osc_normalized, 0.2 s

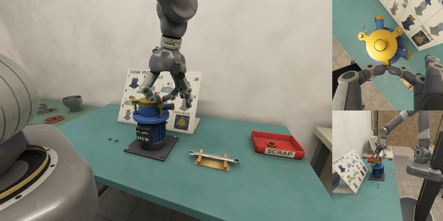R 467 97 204, 1 26 -97, 94 -34 -8, 6, tips 0 -17 158, 30 105 172, 0 11 159, -30 95 176. Camera 104 -285 371, 66 66 -36, 70 -71 -2

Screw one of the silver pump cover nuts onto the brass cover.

[-0.005, -0.004, 0.000, 0.022, 0.162, -0.586, 1.00, 0.000, 0.000, 0.000, 0.000, 0.000, 0.000, 0.000, 0.000, 0.000, 0.000, 0.000, 0.000]
